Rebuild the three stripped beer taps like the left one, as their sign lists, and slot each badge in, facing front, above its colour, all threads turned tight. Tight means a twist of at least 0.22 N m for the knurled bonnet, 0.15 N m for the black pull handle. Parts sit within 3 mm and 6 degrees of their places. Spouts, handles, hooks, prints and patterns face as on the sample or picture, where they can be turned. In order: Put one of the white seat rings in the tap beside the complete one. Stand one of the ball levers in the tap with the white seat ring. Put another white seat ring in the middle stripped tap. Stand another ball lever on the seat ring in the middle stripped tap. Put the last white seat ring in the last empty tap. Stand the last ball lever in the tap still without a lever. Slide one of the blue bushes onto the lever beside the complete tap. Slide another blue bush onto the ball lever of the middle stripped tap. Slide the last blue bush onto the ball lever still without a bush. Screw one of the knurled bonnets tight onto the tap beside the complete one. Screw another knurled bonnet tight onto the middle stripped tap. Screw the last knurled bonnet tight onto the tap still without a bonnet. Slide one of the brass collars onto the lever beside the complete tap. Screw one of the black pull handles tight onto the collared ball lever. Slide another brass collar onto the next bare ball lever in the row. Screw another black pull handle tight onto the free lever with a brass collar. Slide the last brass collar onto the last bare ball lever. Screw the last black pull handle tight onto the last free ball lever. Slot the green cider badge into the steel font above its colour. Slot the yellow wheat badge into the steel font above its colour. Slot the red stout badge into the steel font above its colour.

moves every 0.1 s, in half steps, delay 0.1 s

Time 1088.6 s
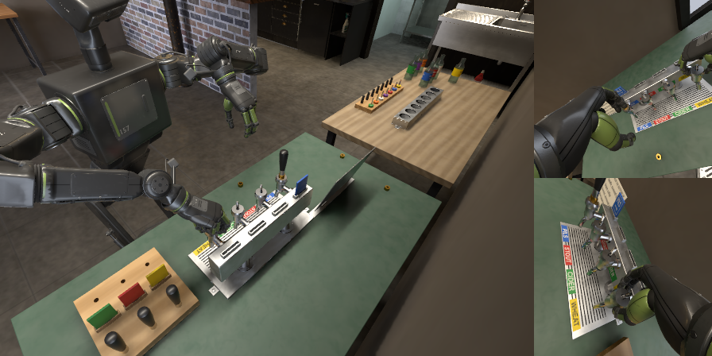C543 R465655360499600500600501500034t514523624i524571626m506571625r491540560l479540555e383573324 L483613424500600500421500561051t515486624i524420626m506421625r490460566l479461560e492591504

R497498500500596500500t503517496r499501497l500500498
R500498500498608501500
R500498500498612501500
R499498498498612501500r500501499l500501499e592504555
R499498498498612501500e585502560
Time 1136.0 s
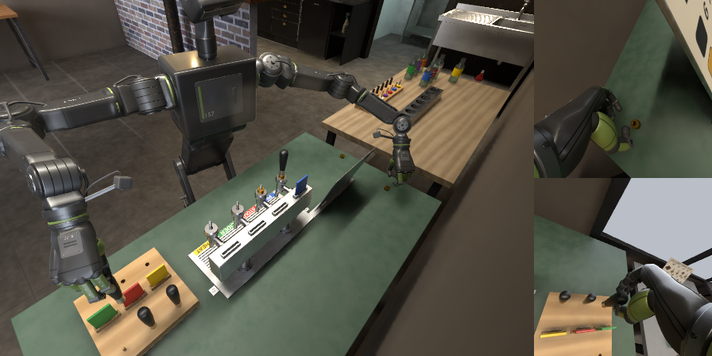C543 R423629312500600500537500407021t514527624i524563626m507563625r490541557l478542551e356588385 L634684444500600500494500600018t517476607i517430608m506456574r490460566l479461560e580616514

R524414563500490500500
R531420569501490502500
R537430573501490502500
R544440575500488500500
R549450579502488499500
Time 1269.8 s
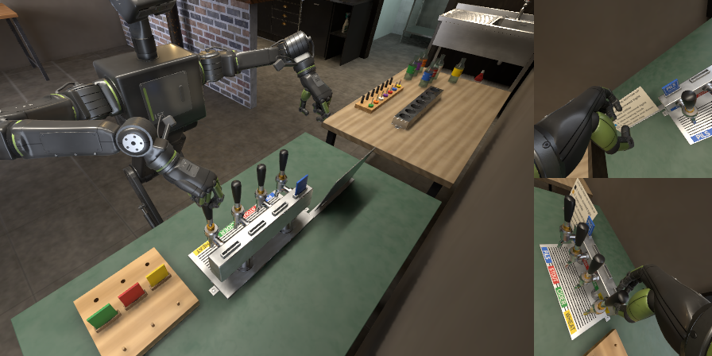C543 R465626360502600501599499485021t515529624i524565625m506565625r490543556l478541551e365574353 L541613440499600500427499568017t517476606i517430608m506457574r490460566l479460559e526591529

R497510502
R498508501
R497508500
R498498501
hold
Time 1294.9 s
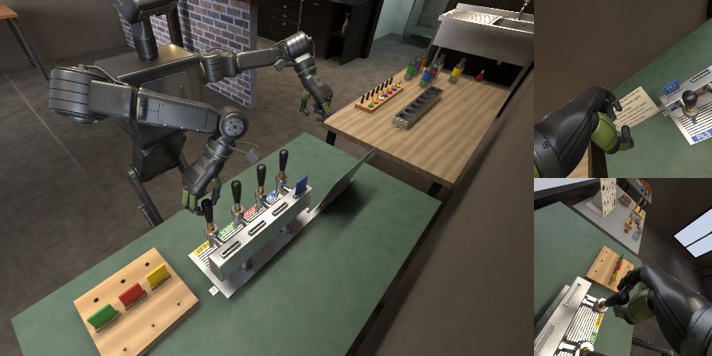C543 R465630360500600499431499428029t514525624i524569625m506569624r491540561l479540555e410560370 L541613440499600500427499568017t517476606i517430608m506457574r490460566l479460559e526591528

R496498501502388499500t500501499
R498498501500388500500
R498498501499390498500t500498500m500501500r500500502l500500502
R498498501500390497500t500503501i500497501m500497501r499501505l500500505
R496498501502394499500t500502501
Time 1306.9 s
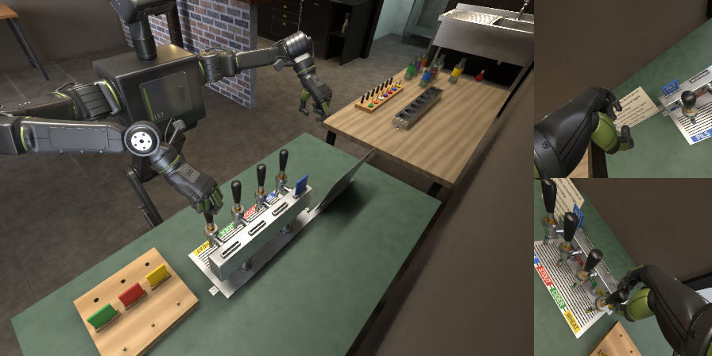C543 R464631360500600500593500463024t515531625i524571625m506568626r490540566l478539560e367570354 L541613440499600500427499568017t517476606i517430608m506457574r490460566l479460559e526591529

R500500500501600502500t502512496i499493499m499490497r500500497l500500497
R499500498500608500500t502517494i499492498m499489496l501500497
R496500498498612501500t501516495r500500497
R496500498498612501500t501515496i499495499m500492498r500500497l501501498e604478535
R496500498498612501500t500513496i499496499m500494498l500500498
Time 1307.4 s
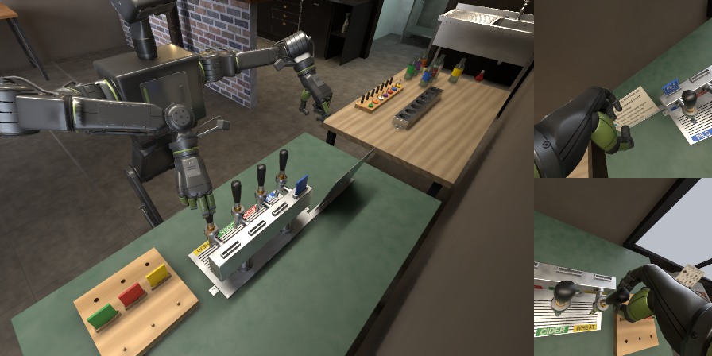C543 R465631361500600501526501404021t516531624i524568625m506566625r490540563l479539557e388562359 L541613440499600500427499568017t517476606i517430608m506457574r490460566l479460559e526591529

R495500497501612502500t500505499i500499500m500498500r500500501l500499500
R495500497501602502500t500499500i500501500m500501500l500499501
R493500498498526501500t500498500i500503500m500503500
R495500497500442500500t501497500i500505500m500506500e463490488
R493498498502398499500i500503500
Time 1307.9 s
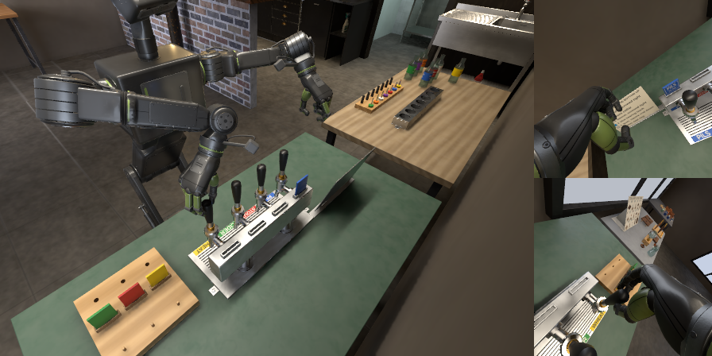C543 R465631361500600500457500410026t515527624i524570625m506568625r490540563l479539556e403561365 L541613440499600500427499568017t517476606i517430608m506457574r490460566l479460559e526591529

R494496499500388500500i500499500
R496496501499386498500
R498498501499390498500t500505500i500497501m500495500r500500503l500500503e401522468
R500498503499392498500i500497501
R498496501502396499500t499505500i500496500m500494500
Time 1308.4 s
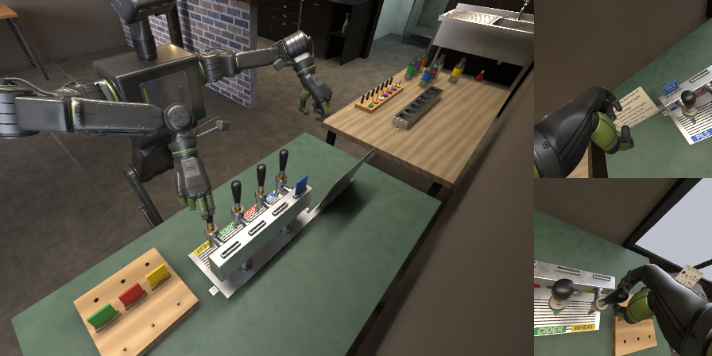C543 R464631360499600500546500411028t516527624i524570625m506570626r490540564l479539557e382563357 L541613440499600500427500568017t517476606i517430608m506457574r490460566l479460559e526591529

R497496500502406499500t499504500i500499500m500494500
R498496501500416497500t500503499i500495499m500497499e453530491
R500496503500424497500t501509497i499492498m500495497r500501498l500500498
R498496504500450497500t501516494i499489497m500492496r500500497l501500497
R498496504
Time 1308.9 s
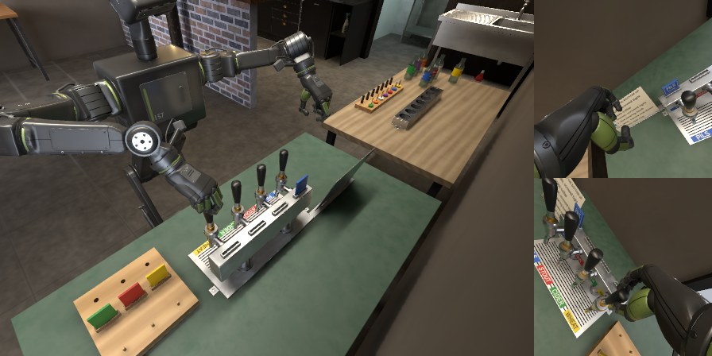C543 R464631360500600500598500481021t515531624i524568626m506566625r490540564l479539558e365573353 L541613440499600500427499568017t517476606i517430608m506457574r490460566l479460559e526591529

Rr500500497l501501497
Rr500500497
Rt502516494i498490497m500491496l500500498
R498496504500524500500t504525490i498485495m500486494r499500497l500500498
R498496504501556502500t504528489i498484495l500500498
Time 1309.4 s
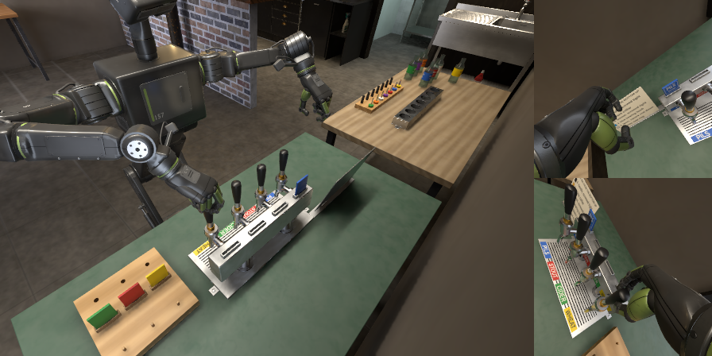C543 R464631360500600500599500485020t515532624i524568625m506566625r491540561l479540555e365574353 L541613440499600500427499568017t517476606i517430608m506457574r490460566l479460559e526591529

R498496504503572500500m499486494r500501497l500501498
R498496504502576499500t505527489i497484495r500501498
R498496504500576500500l500501499e557462514
R498496501500576500500
R498496501500576500500r500501499l500501499
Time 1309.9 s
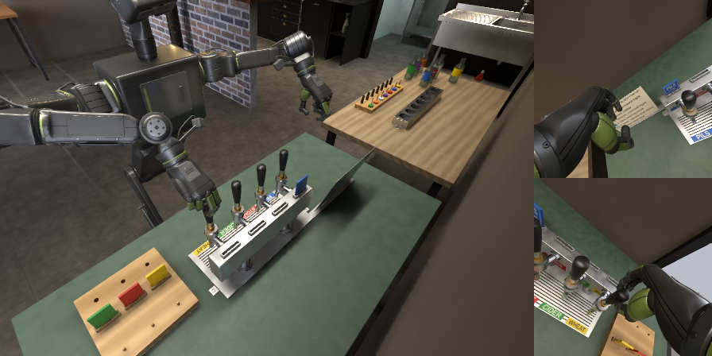C543 R464631361500600500572500431019t514533624i525567625m505565625r490541557l479541552e374566356 L541613440499600500427499568017t517476606i517430608m506457574r490460566l479460559e526591529

R497496500498576501500
R497496500498574501500
R496498498500574500500t505528488r499502499e569482527
R498498497500574500500
R495496497500574500500
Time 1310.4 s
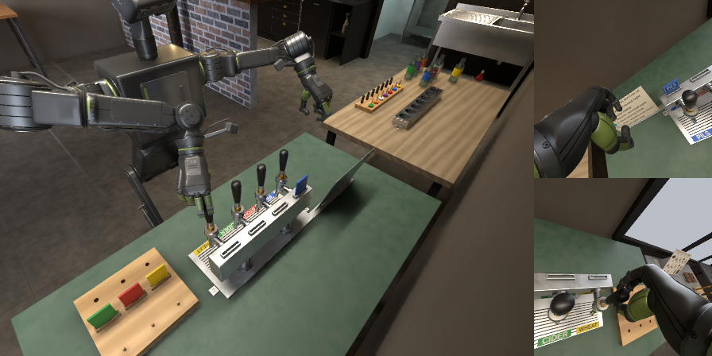C543 R465631361500600500511500401018t515532624i525567625m505564625r490542556l478542551e392560361 L541613440499600500427499568017t517476606i517430608m506457574r490460566l479460559e526591529

R495498497500574500500
R495498497501574502500t508528488
R492496496501558502500
R492498496500538500500t511529488
R494498499500500500500
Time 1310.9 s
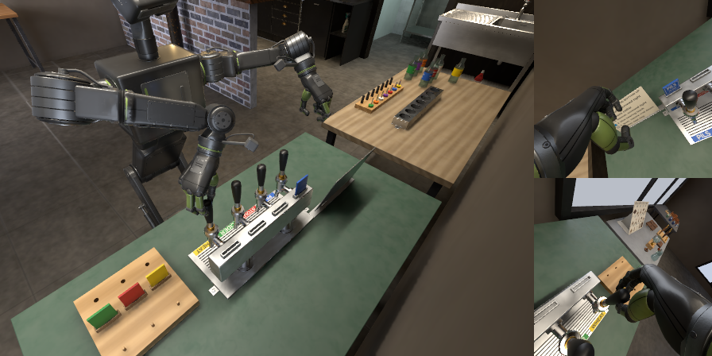C543 R465631361500600500449500414018t511532624i525565625m505564625r490543556l478542551e406561366 L542613440499600500427499568017t517476606i517430608m506457574r490460566l479460559e526591529

hold
Rt513530487i496486495
R494498499
hold
R496498501500500500500
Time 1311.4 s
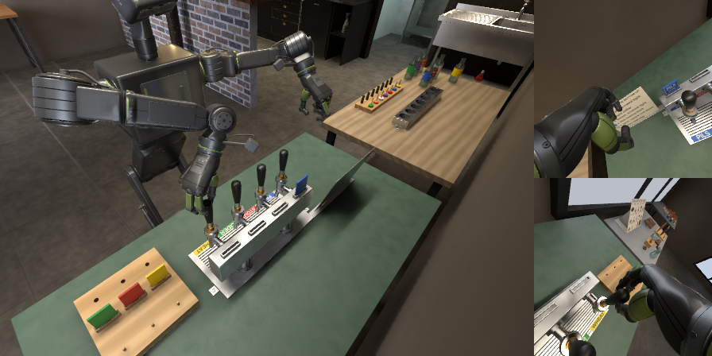C543 R465631361500600500449500414018t512532624i525565625m505564624r490543556l478542551e407561366 L541613440499600500427499568017t517476606i517430608m506457574r490460566l479460559e526591529

Rt513529487
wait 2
Rt514529487i496484495
Rt508517495i497491498m500493498
Rt501502500i500499500m500499500
R494496499t500498500i500502500m500502500
R494498499t500496500i500504500m500504500
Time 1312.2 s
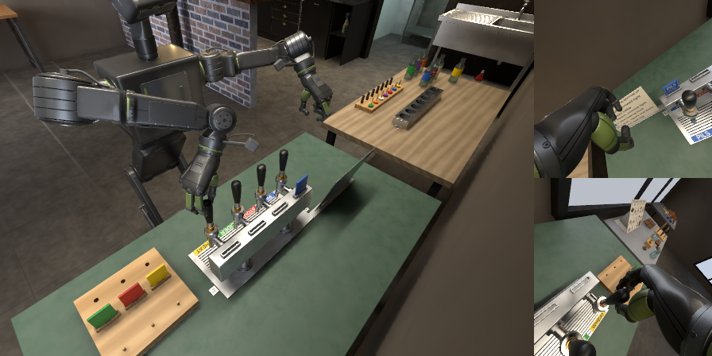C543 R465631361500600500449500414021t512531624i525567626m505565625r490543556l478542551e407561366 L541613440499600500427499568017t517476606i517430608m506457574r490460566l479460559e526591529

Rt501490500i500508500m500509500r500499502l500499501
Rt502489500i499507500m500506500r500498504l501498503
Rt502493500i499502500m501503500r501497505l501498506
Rt502498500i499499500r500499506l500499503
R497498500r500500504l500500502
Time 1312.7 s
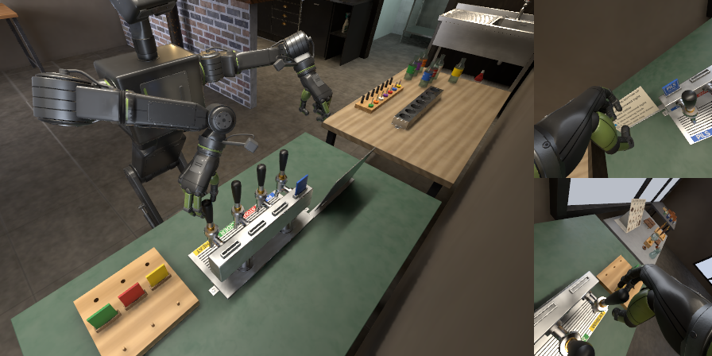C543 R465631361500600500449500414039t514519624i524574625m506573625r490540560l479540555e407561366 L541613440499600500427499568017t517476606i517430608m506457574r490460566l479460559e526591529

Rr500501503l500500502
Rr500500502
Rr500500502
R497488500l501500502
R497468500r500499501
R494456499
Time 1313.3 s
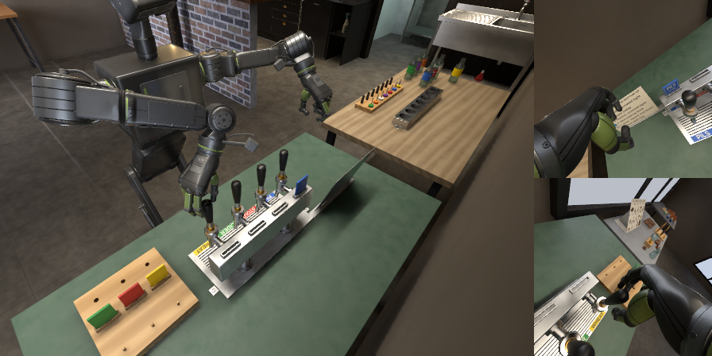C543 R465630361500600500449500414038t514520624i524573626m506573625r490541565l478539558e406561366 L541613440499600500427499568017t517476606i517430608m506457574r490460566l479460559e526591529

R490456497500494500500
R483462488500488500500t501505500i500494500m500496500
R467474475500482500500
R454486465500476500500i500494500m500495500
R447496458500470500500t500504500i499496500m500495500
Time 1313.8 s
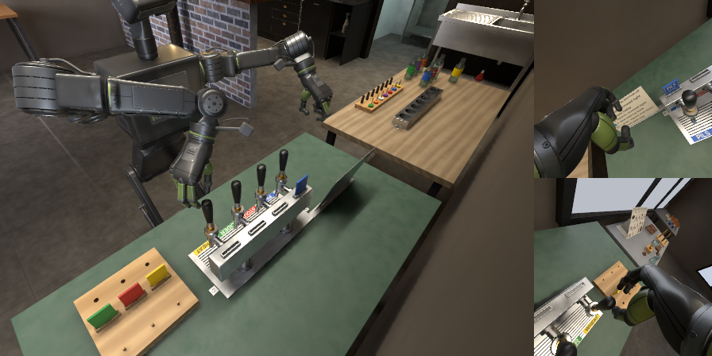C543 R462620358500600500456500410031t515523624i524569626m506570625r490540566l479539559e399557366 L541613440499600500427499568017t517476606i517430608m506457574r490460566l479460559e526591529

R440502453500466500500m500496500
R432506449500464500500t500503500i500498500
R426514444499464498500t500501500i500498500e387526476
R422526439499464498500t500508498i500495499m500496499r500501499l500500499e382536483
R423534438500466500500t500502500i500499500m500499500r500501500l500499500
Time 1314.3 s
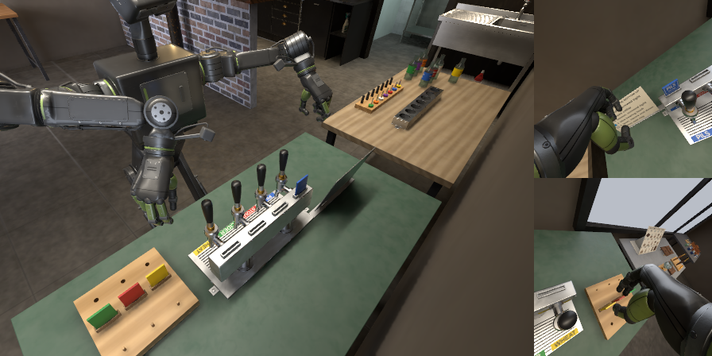C543 R445621345500600500487500401022t515527624i524564626m506565625r490540566l479539559e373561358 L541613440499600500427499568017t517476606i517430608m506457574r490460566l479460559e526591529

R430538443500466500500t500507499i500497499m500497499r500500499l500500499
R438542450500466500500t500498501i500503500m500502501r500500501l500500501
R443542456498466501500e414576504
R445544459497464500500r500500501e419572513
R447546458499462498500e420570522
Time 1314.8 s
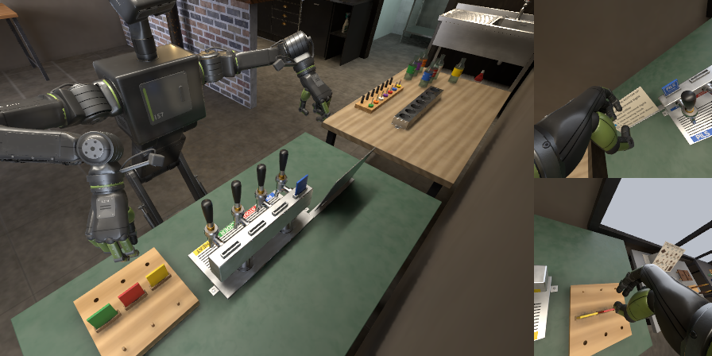C543 R427633330500600501520501402018t515531624i524563625m506564625r490540566l478539559e345578357 L541613440499600500427499568017t517476606i517430608m506457574r490460566l479460559e526591529

R448550459500464500500e433562525
R447554458498466501500
R448552459497466500500
R453548463499468498500
R457544468500472500500
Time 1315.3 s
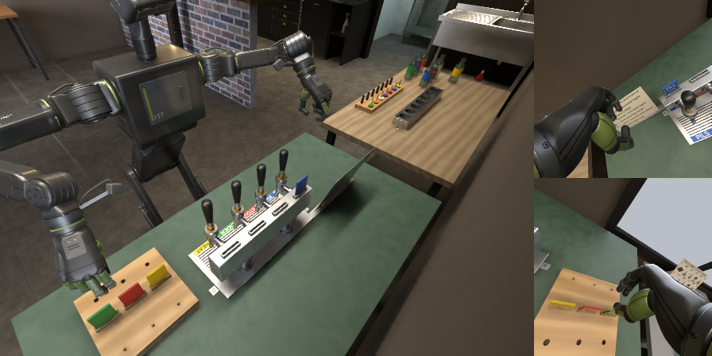C543 R412647318500600500552500414020t515530624i524564625m506564625r490540566l478539560e327593364 L541613440499600500427499568017t517476606i517430608m506457574r490460566l479460559e526591529

R463538473500478500500
R471532477499482498500
R476526483497484500500
R483518488498488501500
R488512494500492500500
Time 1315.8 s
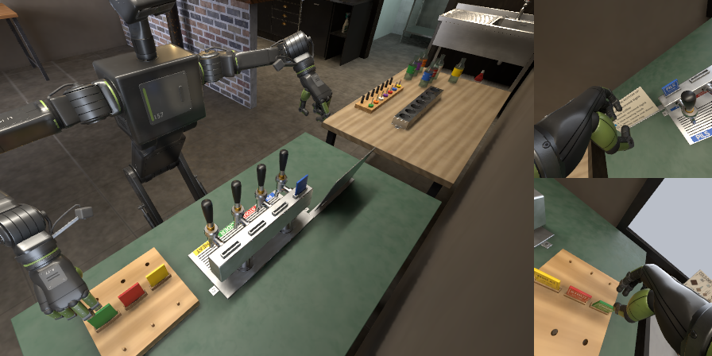C543 R403658311500600500568500427020t515530624i524564625m506564625r490540566l478539560e322597368 L541613440499600500427499568017t517476606i517430608m506457574r490460566l479460559e526591529

R493506498
R497500500500498500500
hold
hold
hold
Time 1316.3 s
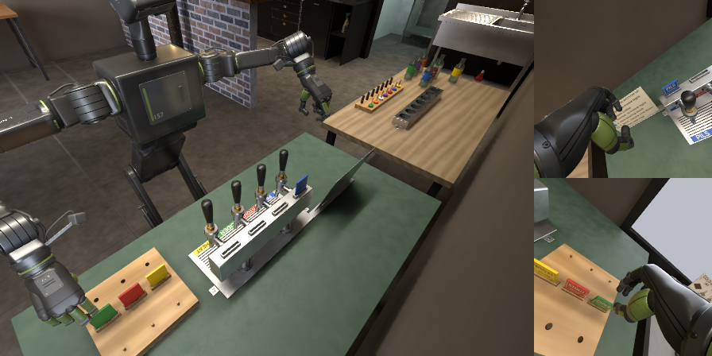C543 R401660309500600500571500430020t515530624i524564625m506564625r490540566l478539560e322598368 L541613440499600500427499568017t517476606i517430608m506457574r490460566l479460559e526591529

hold
hold
hold
R501496504
hold
hold
R498498501
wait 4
R498520507
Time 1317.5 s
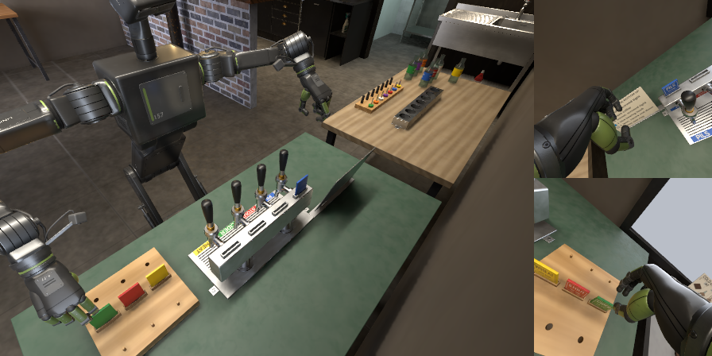C543 R401660310500600500571500430020t515530624i524564625m506564625r490540566l478539560e322598368 L541613440499600500427499568017t517476606i517430608m506457574r490460566l479460559e526591529

R496542508
R496548508
R498544504t500505500i500496500m500495500
R498536504
R500522503t500505500i500496500m500494500
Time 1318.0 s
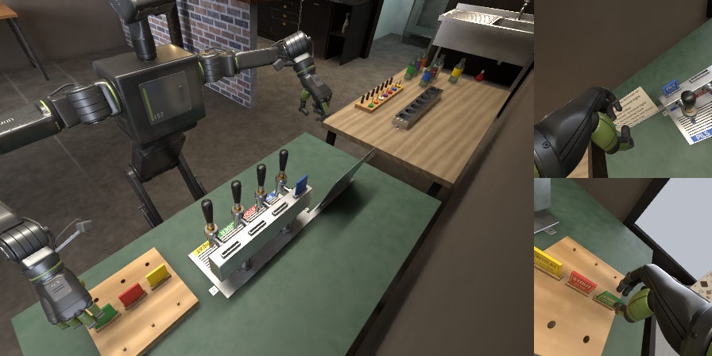C543 R400670311500600500571500430018t515531624i524564625m506563626r490540566l478539560e323598367 L541613440499600500427499568017t517476606i517430608m506457574r490460566l479460559e526591529

R500510503t500504500i500496500m500494500
Rt500504500i500496500m500494500
Rt500504500i500495500m500494499
Rt500499500i500495500m500499499
Ri500495500
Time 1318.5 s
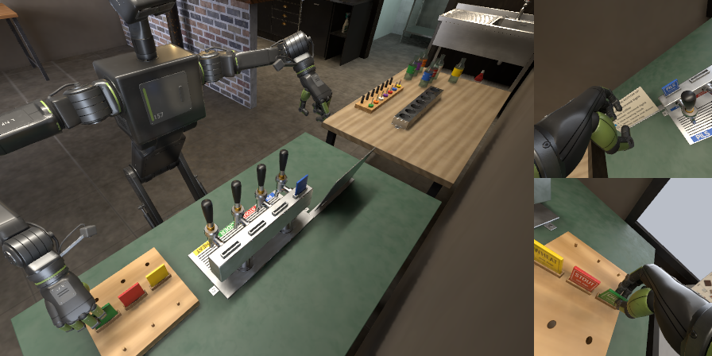C543 R400674311500600500571500430004t515537625i524556625m507555626r490540566l478539560e324598366 L541613440499600500427499568017t517476606i517430608m506457574r490460566l479460559e526591529

Rt500502499i500498500m500499499
Rt500509498i499499499m500496499r500500499l501500499
Rt501515496i499497498m499494498r500500497l501500497
Rt501517495i498494498m499492497
Rt501515495i499493497m499492496r500500497l501500497
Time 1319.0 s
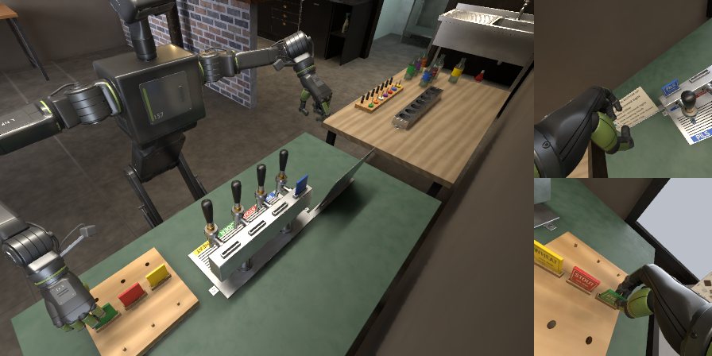C543 R400674311500600500571500430002t515538624i524555625m506554625r490540565l479539559e324598366 L541613440499600500427499568017t517476606i517430608m506457574r490460566l479460559e526591529

R498494501t501514495r500500497
R498478501r500500497l500500498
R500458500r500500497l500500498
R503436495
R510420487498500501500r500501497l500501498
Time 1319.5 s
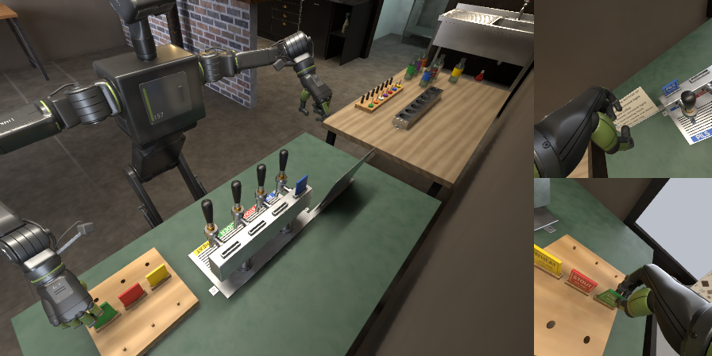C543 R400669310500600500571500430001t515538624i524554625m506554625r490540560l479539555e323598367 L541613440499600500427499568017t517476606i517430608m506457574r490460566l479460559e526591529

R517408476497500502500
R522400470497500502500
R535400473498500504500r499501498l500501498
R550410483497500505500
R572428504
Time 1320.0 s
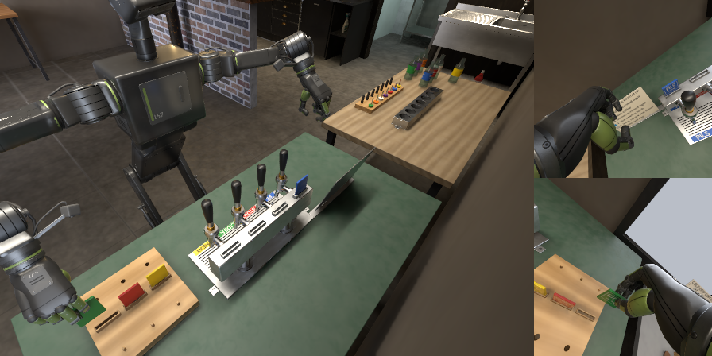C543 R406645304498600499571500430001t515538624i524554625m506554625r490541557l479541552e327594364 L541613440499600500427499568017t517476606i517430608m506457574r490460566l479460559e526591529

R588446525497500502500m500492496r500502499l500501500
R596466539495500504500
R598480548495500504500
R598490553497500502500
R597494556497500502500
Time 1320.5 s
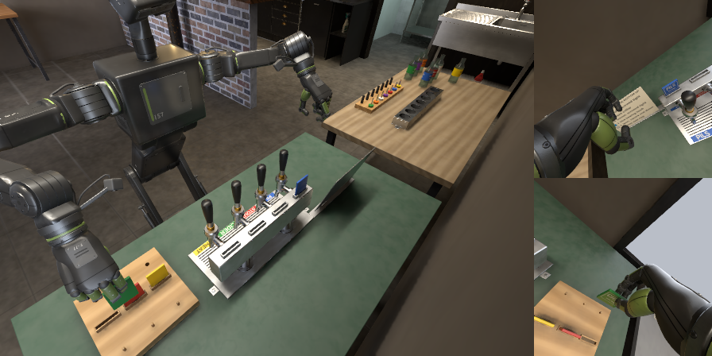C543 R429633309494600495571501430001t515538624i524554625m507554625r490543556l478542551e343585356 L541613440499600500427499568017t517476606i517430608m506457574r490460566l479460559e526591529

R594498558
R592498560497498502500e585472489
R591500564e588468495
R589498565497500502500e591474500
R586498567
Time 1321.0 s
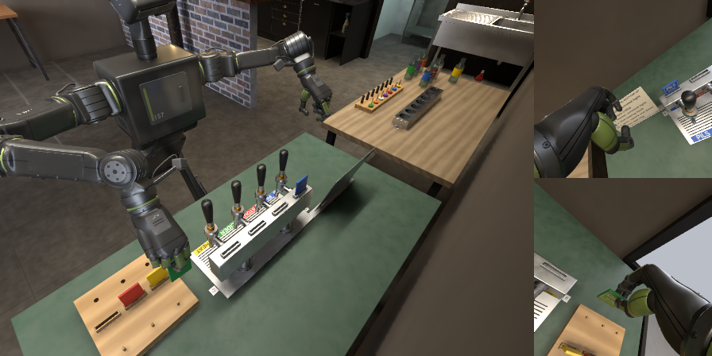C543 R456632325492599492572500430001t515538624i524554625m507554625r490543556l478542551e366578352 L541613440499600500427499568017t517476606i517430608m506457574r490460566l479460559e526591529

R584498571498500501500
R581498574498500501500
R578498576497500502500
R570500577497500502500
R565502573t502514495m499491495
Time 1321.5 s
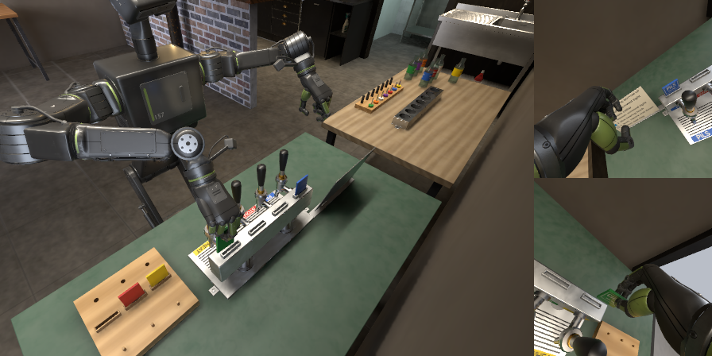C543 R480632344489599490571501430001t515538624i524554625m507554625r490543556l478542551e391574355 L541613440499600500427499568017t517476606i517430608m506457574r490460566l479460559e526591529

R555504564498500501500
R545508554497500502500
R533512543
R525516531
R514516517
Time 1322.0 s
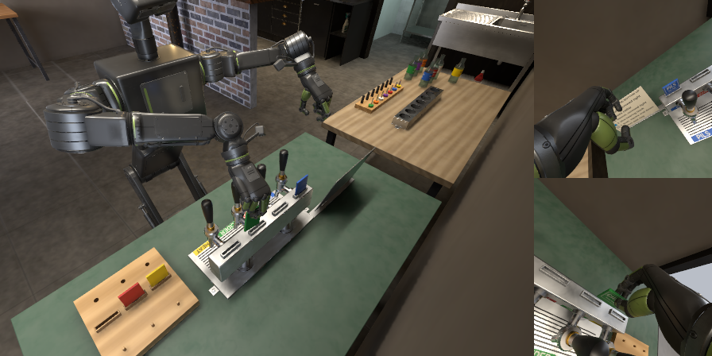C543 R495634360487598488571500430001t516538625i524554625m507554625r490543556l478542551e410573363 L541613440499600500427499568017t517476606i517430608m506457574r490460566l479460559e526591529

R505514509
hold
hold
R497498500
R497498500498500501500
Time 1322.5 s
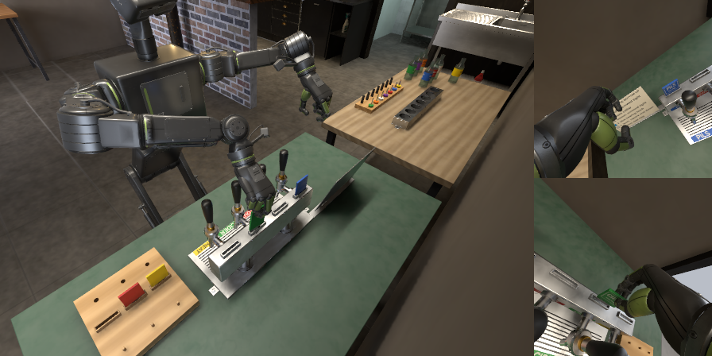C543 R498637363488598488571500430001t516538625i524554625m507554625r490543556l478542551e413575364 L541613440499600500427499568017t517476606i517430608m506457574r490460566l479460559e526591529

hold
hold
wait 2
R494498499
hold
R496498498
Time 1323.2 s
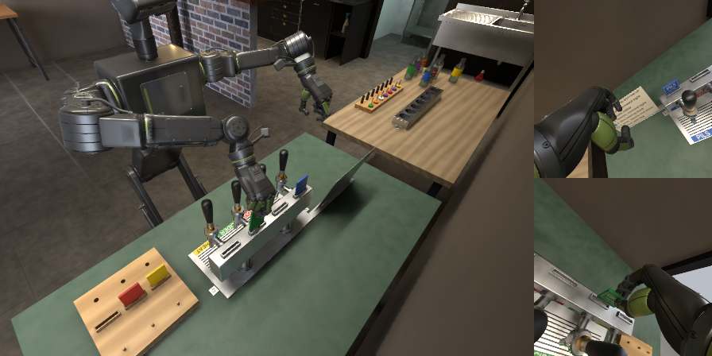C543 R498638363487598487571500430001t516538625i524554625m507554625r490543556l478542551e413575364 L541613440499600500427499568017t517476606i517430608m506457574r490460566l479460559e526591529

hold
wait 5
R496498501501498502500
R494500502502494503500
R494504502504494502500
R496506501504496502500
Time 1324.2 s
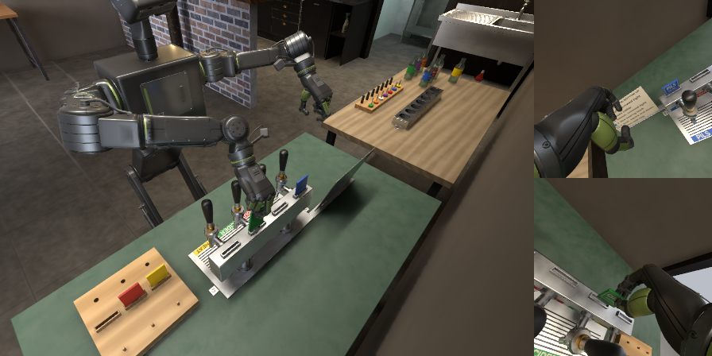C543 R497638362486598488573502431001t516538625i524554625m507554625r490543556l478542551e413575364 L541613440499600500427499568017t517476606i517430608m506457574r490460566l479460559e526591529

R499506498
R502504499
R501504504
R500504510i498495498m498491495
R500500510
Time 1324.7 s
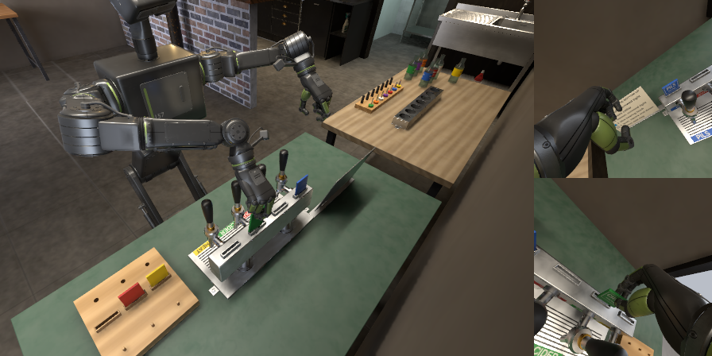C543 R497640363485598489574504432001t516538625i524554625m507554625r490543556l478542551e413576363 L541613440499600500427500568017t517476606i517430608m506457574r490460566l479460559e526591529

R502500509
R500500503502500496500
R495500497507500492500
R488502491511500489500
R487504490513500487500
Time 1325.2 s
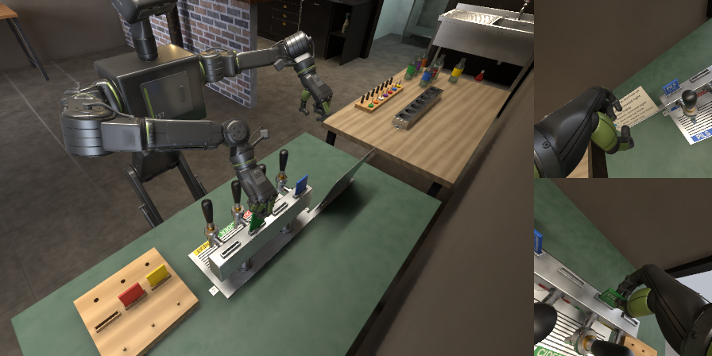C543 R498641364489599492574503433001t516538624i523555625m506553625r490543556l478542551e411578362 L541613440499600500427499568017t517476606i517430608m506457574r490460566l479460559e526591529

R490506490510500490500e479508486
R491508492509500493500e484506490
R491512492508502494500
R497498500500500500500
hold
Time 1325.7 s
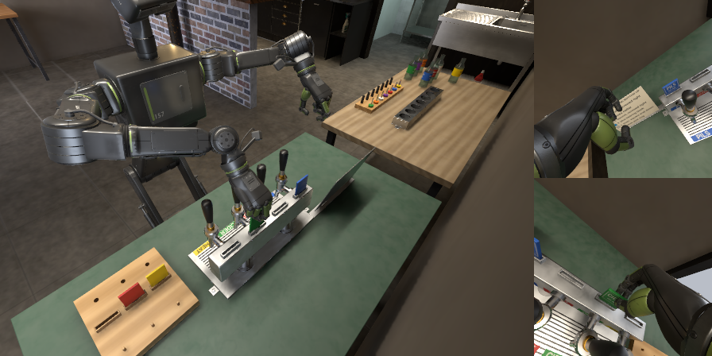C543 R497641363498600500574502433001t516538624i523555625m506553624r490543556l478542551e406579359 L541613441499600500427500568017t517476606i517430608m506457574r490460566l479460559e526591529

hold
hold
hold
Rt500514495m500492497
hold
